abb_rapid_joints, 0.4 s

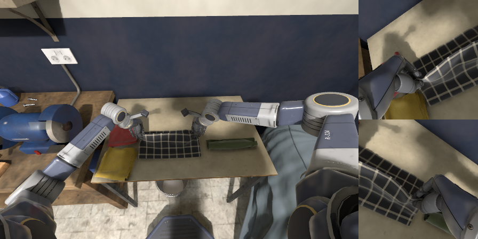R joints 32 83 -114 83 72 -48 66, 519 -104 888, -31 17 -93, 95 -1 -32, 0, tips 15 39 125, 25 48 125, 3 48 126, -13 47 121, -28 49 109. L joints 44 50 -76 82 46 -76 35, 523 165 888, -32 -17 -93, -95 2 32, 0, tips 14 -40 125, 22 -51 126, 2 -47 126, -12 -47 122, -27 -49 110. Torso joints 648. Base. Head -3 50. Camera 111 -4 1505, 64 -3 -77, -5 -100 0
T_ROB_R: MoveAbsJ [31.9,83.2,-114.2,82.7,71.7,-48.4,66.4], vmax, fine, tool0;
T_ROB_R: g_MoveTo 0.0;
T_ROB_R: Set_thumb [15.3,39.2,124.7];
T_ROB_R: Set_index [25.3,47.6,124.8];
T_ROB_R: Set_middle [3.0,48.1,125.9];
T_ROB_R: Set_ring [-12.6,47.2,121.5];
T_ROB_R: Set_little [-27.8,49.1,108.7];
T_ROB_L: MoveAbsJ [44.0,50.1,-75.7,82.4,46.0,-75.5,34.9], vmax, fine, tool0;
T_ROB_L: g_MoveTo 0.0;
T_ROB_L: Set_thumb [14.4,-40.1,124.9];
T_ROB_L: Set_index [22.0,-50.9,125.9];
T_ROB_L: Set_middle [2.1,-47.4,125.7];
T_ROB_L: Set_ring [-12.4,-47.3,121.8];
T_ROB_L: Set_little [-27.1,-49.3,109.6];
Set_torso [648.4];
Set_base [0.0,0.0,0.0];
Set_head [-3.1,49.9];

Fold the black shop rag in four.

T_ROB_R: MoveAbsJ [26.5,79.5,-110.4,67.5,83.6,-52.4,51.1], vmax, fine, tool0;
T_ROB_R: Set_thumb [18.0,62.3,115.3];
T_ROB_R: Set_index [19.6,35.8,119.9];
T_ROB_R: Set_middle [4.5,40.7,121.9];
T_ROB_R: Set_ring [-12.5,46.9,121.2];
T_ROB_R: Set_little [-27.7,49.9,108.7];
T_ROB_L: MoveAbsJ [35.0,55.0,-72.9,67.4,52.7,-74.6,31.3], vmax, fine, tool0;
T_ROB_L: Set_thumb [17.5,-64.0,114.7];
T_ROB_L: Set_index [19.7,-36.8,120.0];
T_ROB_L: Set_middle [4.3,-40.3,121.9];
T_ROB_L: Set_ring [-12.4,-47.6,121.9];
T_ROB_L: Set_little [-27.5,-49.6,109.6];
Set_torso [646.8];
Set_base [-0.1,0.2,0.0];
